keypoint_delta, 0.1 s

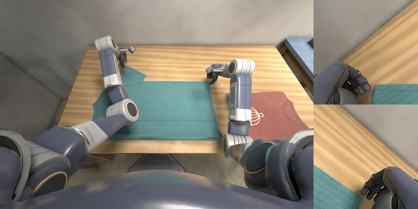R 307 563 459, 0 100 0, 0 0 100, 28, tips 15 25 125, 21 69 125, 4 68 126, -13 69 122, -27 71 109. L -200 554 578, 0 100 0, 0 0 -100, 28, tips 15 -25 125, 21 -68 126, 4 -69 126, -12 -69 121, -28 -71 109. Base. Head 0 62. Camera 1433, 0 88 47, 100 0 0

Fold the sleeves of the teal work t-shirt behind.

R500518512500501497500500506t500500499i500500500m500500500r500500500l500500500 L505521516501500506501499497t500500500m500500500r500500500l500499500 B500500500
